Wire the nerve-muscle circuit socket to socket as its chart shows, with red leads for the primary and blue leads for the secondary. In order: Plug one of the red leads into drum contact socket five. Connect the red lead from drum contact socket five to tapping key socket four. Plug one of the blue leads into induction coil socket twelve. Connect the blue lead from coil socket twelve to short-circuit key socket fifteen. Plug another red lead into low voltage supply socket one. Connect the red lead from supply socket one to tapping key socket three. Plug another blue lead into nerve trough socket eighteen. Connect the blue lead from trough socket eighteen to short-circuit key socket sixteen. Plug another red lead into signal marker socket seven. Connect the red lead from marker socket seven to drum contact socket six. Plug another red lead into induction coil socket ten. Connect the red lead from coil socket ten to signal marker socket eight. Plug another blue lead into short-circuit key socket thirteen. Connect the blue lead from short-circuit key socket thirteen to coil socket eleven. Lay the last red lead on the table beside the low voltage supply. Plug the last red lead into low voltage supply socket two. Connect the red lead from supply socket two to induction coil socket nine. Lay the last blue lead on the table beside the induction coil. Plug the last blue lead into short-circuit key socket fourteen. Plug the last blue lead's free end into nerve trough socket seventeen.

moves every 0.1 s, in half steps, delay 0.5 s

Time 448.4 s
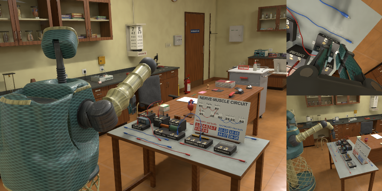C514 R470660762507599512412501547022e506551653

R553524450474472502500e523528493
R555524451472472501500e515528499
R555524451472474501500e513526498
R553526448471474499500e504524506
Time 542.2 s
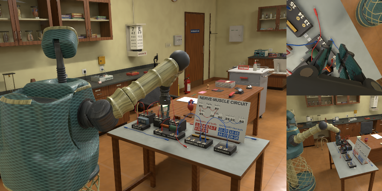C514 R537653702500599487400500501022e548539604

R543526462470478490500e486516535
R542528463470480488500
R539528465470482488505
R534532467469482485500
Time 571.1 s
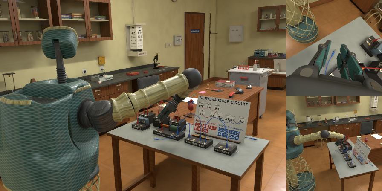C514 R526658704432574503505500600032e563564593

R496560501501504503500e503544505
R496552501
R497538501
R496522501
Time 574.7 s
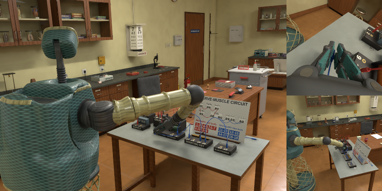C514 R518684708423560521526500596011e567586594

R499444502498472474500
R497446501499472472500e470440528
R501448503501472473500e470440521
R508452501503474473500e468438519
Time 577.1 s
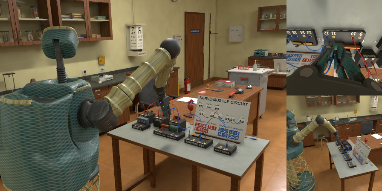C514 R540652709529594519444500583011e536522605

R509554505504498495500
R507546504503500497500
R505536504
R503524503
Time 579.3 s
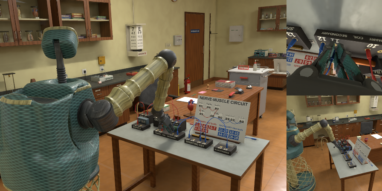C514 R546685711546581537438500579011e532538625

R500502500496500505500
R500502500493500508500
R501502498490500511500
R499504497487500514500
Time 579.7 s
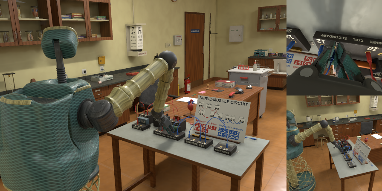C514 R546687711546581537438499579011e533540626

R498502499485500518500
R498500499485500518500
R498500499485500518500
R498502499486500516500
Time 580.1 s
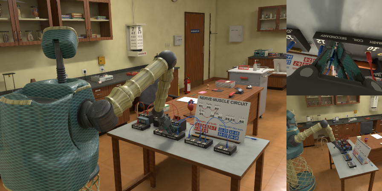C514 R546687711544583535438499579011e532539626

R500504500489498515500
R499510497492498512500
R499518497
R499524497
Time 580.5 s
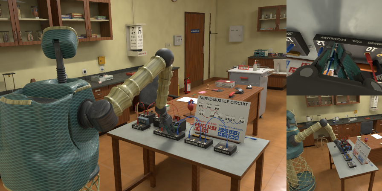C514 R547687711534590527439500579011e529536627

R498526499
R499522497
R499524497
hold
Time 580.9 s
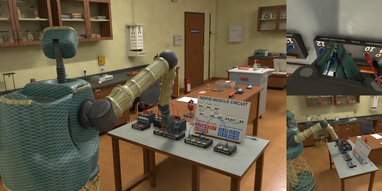C514 R547687711525595520438500579011e535539624

R499522497497500503500
hold
hold
R499508497
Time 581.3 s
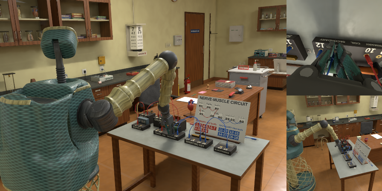C514 R546688711525595520438500579010e534540625

R499498497
R499494497
hold
R501496498
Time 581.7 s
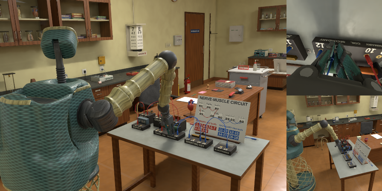C514 R546689711525594521438499579010e533540625

hold
R501496498500502500511
hold
hold
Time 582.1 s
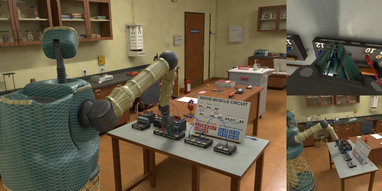C514 R547688711524595519438500578010e535540624

R498498499
R497498501
R494492498
R492482493
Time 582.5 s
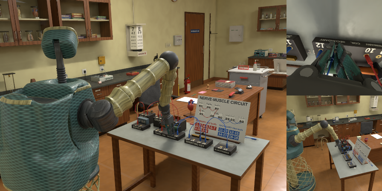C514 R547688711523595519438499579013e535540624

R485462489
R478446484498498499500e494458475
R477432482e495452465
R475426481e495448458
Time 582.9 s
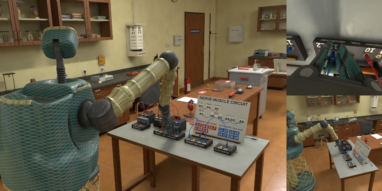C514 R546688711524595519439499579022e535540623

R477418482e494448454
R477412482e494446449
R479410482e495450447
R484408486e495454446
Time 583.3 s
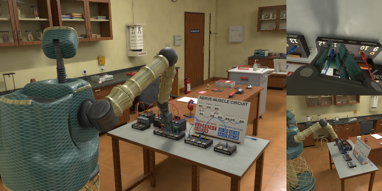C514 R544680708524595519438500579022e534533620

R489408490e497460446
R491410490e499464447
R492414491e498468451
R492420493e498472455
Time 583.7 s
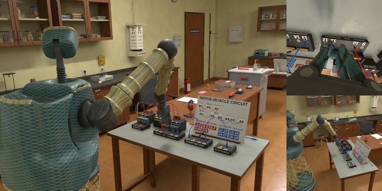C514 R539663704524595519438500578022e532521610

R494440494e498480468
R497462497e498488480
R500482500e499496491
Re499500497
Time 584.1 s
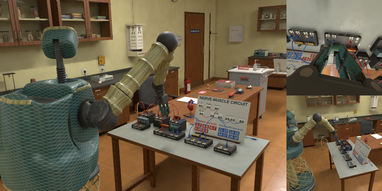C514 R536643701524595519438500578022e531512598

hold
hold
hold
B506500501
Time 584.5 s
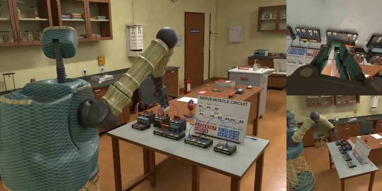C514 R534629700524595519438500578022e530507590

B516500501
B527500500
R503506505 B538500499
B546500499
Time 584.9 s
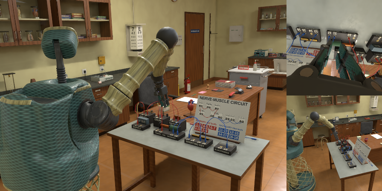C514 R535629700524595519438500579022e530507590

B553500499
B558500500
B561500500
B562500500
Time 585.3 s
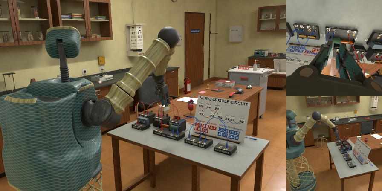C514 R538629708524595519438500578022e533507596

B559500500
B554500500
B548500500
B540500500
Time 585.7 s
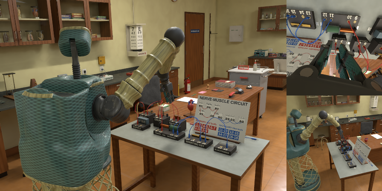C514 R549629729524595519438500578022e543507616

B530500500
B519500500
hold
hold
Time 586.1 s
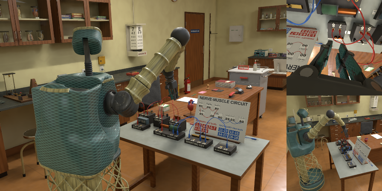C514 R560629752524595519438500578022e554507639

hold
hold
hold
hold
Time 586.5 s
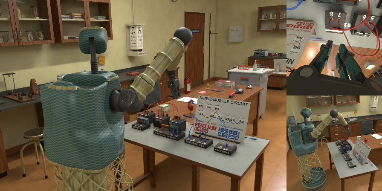C514 R565629762523595518438500579022e560507651

hold
R500494494500504500500
R500492487500508500500
R493492472500514500500
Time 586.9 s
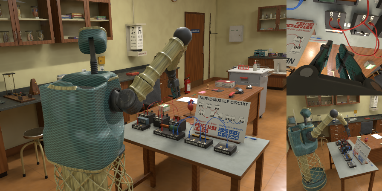C514 R565629762524595519438500578022e560507652

R481496456501520498500
R469506441501526498500e465464486
R460516432500530500500e461466489
R467524440500532500500e459470503
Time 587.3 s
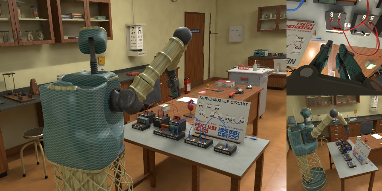C514 R565628761524595518440500580022e560506651

R479526461498532499500e461480521
R499528496498530499500e476498540
R520528528498530499500e487516557
R541530554498530499500e498532569
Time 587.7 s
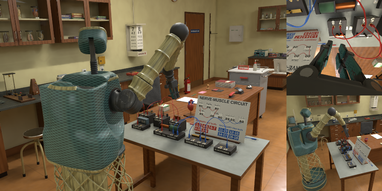C514 R560629750527595515454500589022e554500648

R552530570500530500500e505544573
R554528577501530498500e507548574
R555526575501528498500
R553526573501526498500
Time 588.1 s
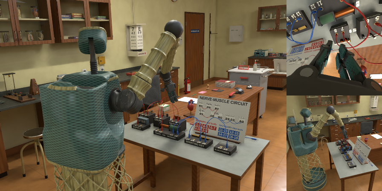C514 R557634745531595508476500597022e547496652

R552526572503526499500e503556566
R552528570503528499500e508562564
R555530569501528498500e506566563
R554538560501528498500e504568563
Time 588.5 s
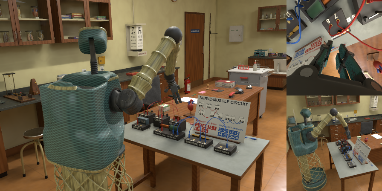C514 R569641760532595500499501600022e547505668

R550548546501528498509e504570556
R546562526501528498500e507568547
R542574508501528496515e510568539
R540582499501530496500
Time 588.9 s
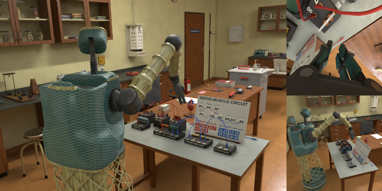C514 R581647775531595493520501598022e549518683

R538586494501528498507
R534584493501524498500
R528578491501520498500e514564522
R519566494501514498500e514554513
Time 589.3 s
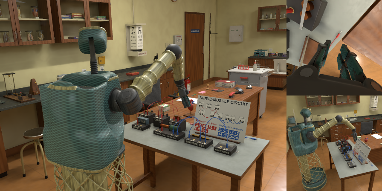C514 R591659784530594486541501591034e550534695

R512554496500508500500e508544513
R505534497e504526508
R501520498
R500506500503500499500
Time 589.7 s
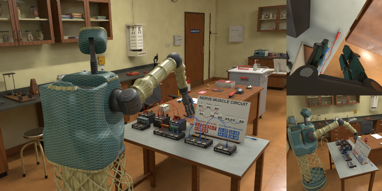C514 R599677783528594479559500581045e553549703

hold
hold
hold
hold
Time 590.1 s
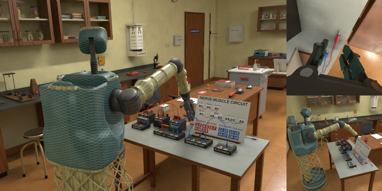C514 R602688782526594478563501577045e555559705

hold
hold
R500498500
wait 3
R500508500500500500490
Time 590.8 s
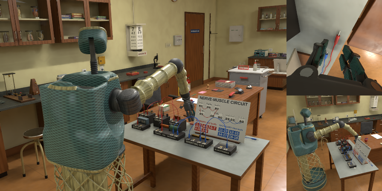C514 R602688782527594479563500577045e555559706

R501516498500500500476
R503526499
R503532499
R501530498500498500500
R501520498
R500512500
R498508499
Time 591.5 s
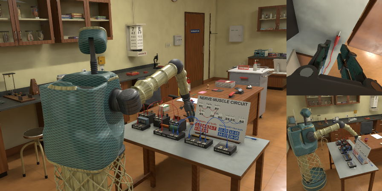C514 R602691782527594479563500577022e555561706

R498506499
R500506500500500500480
hold
hold
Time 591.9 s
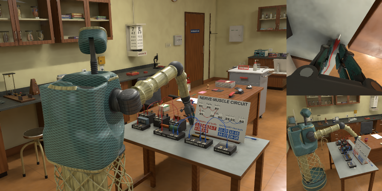C514 R603696781527594479563500578020e555565707

R500504500
hold
R500500500
R499494502
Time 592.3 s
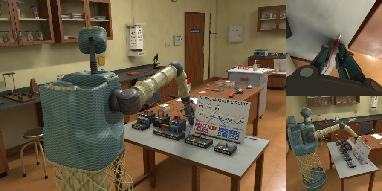C514 R603697781526594479563500578012e555565707

R497482503
R490470505e498484499
R481458513e492476499
R471448522e487472502
R460438531e479468506
R452432536e472466509
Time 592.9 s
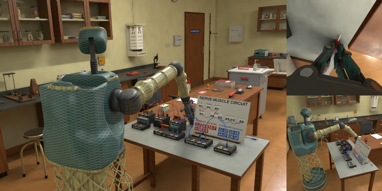C514 R603697782527594479563500578011e555565707

R445428543e464466513
R442430546e463472515
R440430547e461472514
R440430545e461476516
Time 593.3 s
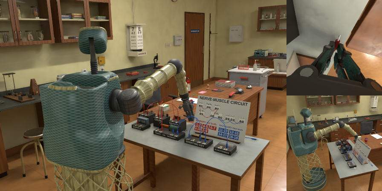C514 R599688785527594479563500578011e553560707

R439428549e461478516
R437428548e462484519
R440430547
R442432546
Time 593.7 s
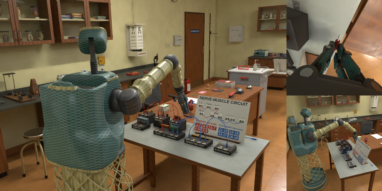C514 R588673794527594479563499578011e546552709

R440430545
R440430545
R449430540498500499500e465498516
R460434531
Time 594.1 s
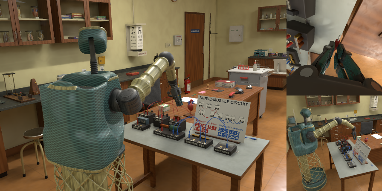C514 R575657804527594479563500578011e537547713

R483438513
R503442499
R526446479
R546450465
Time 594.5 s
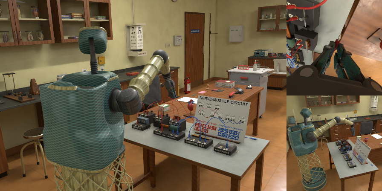C514 R562642815527594479563499578011e527544716

R561454451e541456455
R567460447e546460452
R544476464
hold
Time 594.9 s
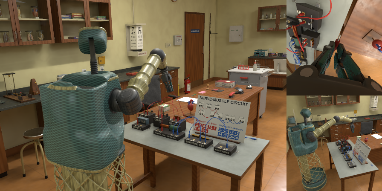C514 R557628818527594478563500578011e523541717

hold
hold
hold
R532486473
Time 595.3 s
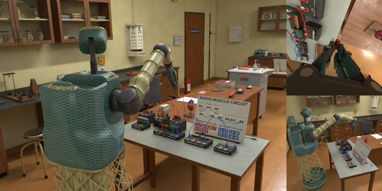C514 R569618809527594479563500578011e531531708

R563474450
R574466438e545468448
R573466440
R561466451
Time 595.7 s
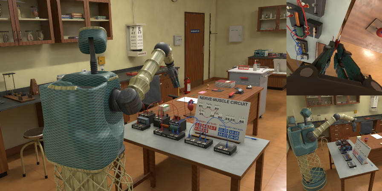C514 R571618808527594478563500578011e531530707

R549460462
R535450472
R524440479e511482474
R513432487
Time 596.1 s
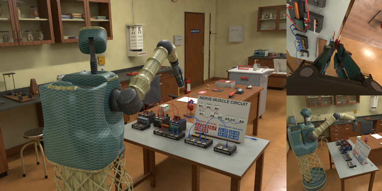C514 R582613798527594478563500578011e537525699

R506426496
R498426499
R494426498
R495424496e491484490
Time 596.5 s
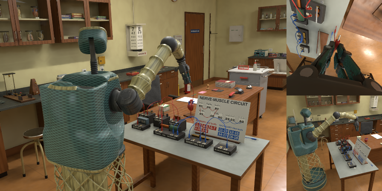C514 R593604790527594479563500578011e542520691

R497424495e492486491
R496426494e489486494
R493424496e487486496
R494424494e487488496
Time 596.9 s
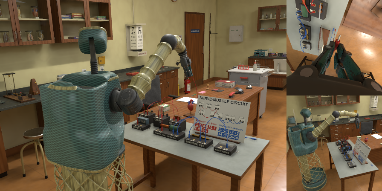C514 R595589788527594478563500578011e541516688

R494426492
R494428492
R494426494500500500500
R491424495
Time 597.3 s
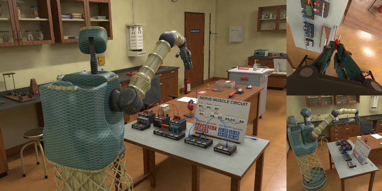C514 R594572787527594478563500578011e539512686

R492424493
R492430491
R489436488e491496501
R484446480
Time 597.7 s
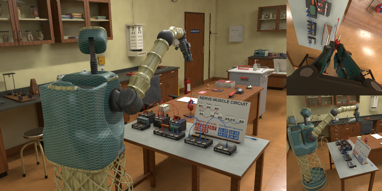C514 R593556785527594478563500578011e536509685

R476456471
R467466461
R460476455
R456486449
